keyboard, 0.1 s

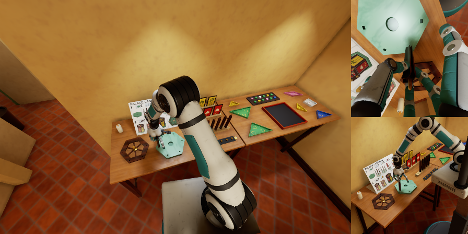R -134 823 493, 0 100 0, -95 0 -31, 7, tips 0 -12 146, 89 -29 145, 7 9 146, -7 10 146, -89 -29 145. Base. Camera 1816, 0 76 64, 100 0 0

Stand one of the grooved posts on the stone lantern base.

> f3 x7
